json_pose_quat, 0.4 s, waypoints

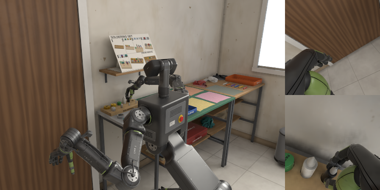R 647 -334 59, 10 20 -97, 98 -21 6, 18, tips 15 30 125, 24 63 126, 6 63 125, -10 42 58, -22 41 52. L 156 569 65, 0 0 -100, -100 0 0, 96, tips 15 12 123, 21 -106 124, 4 -106 125, -13 -107 122, -28 -104 102. Base. Camera -716 1004 711, 63 -71 -31, -75 -67 0
{"right": {"position": [0.647, -0.334, 0.059], "rotation": [0.048, -0.770, -0.627, -0.103], "gripper": 0.018, "thumb": [0.015, 0.030, 0.125], "index": [0.024, 0.063, 0.126], "middle": [0.006, 0.063, 0.125], "ring": [-0.010, 0.042, 0.058], "little": [-0.022, 0.041, 0.052]}, "left": {"position": [0.156, 0.569, 0.065], "rotation": [0.000, 0.707, -0.707, 0.001], "gripper": 0.096, "thumb": [0.015, 0.012, 0.123], "index": [0.021, -0.106, 0.124], "middle": [0.004, -0.106, 0.125], "ring": [-0.013, -0.107, 0.122], "little": [-0.028, -0.104, 0.102]}, "base": [0.000, 0.000, 0.000]}

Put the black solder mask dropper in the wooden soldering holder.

{"right": {"position": [0.647, -0.334, 0.051], "gripper": 0.003, "thumb": [0.016, 0.039, 0.123], "index": [0.023, 0.058, 0.124], "middle": [0.006, 0.059, 0.124], "little": [-0.021, 0.041, 0.053]}}
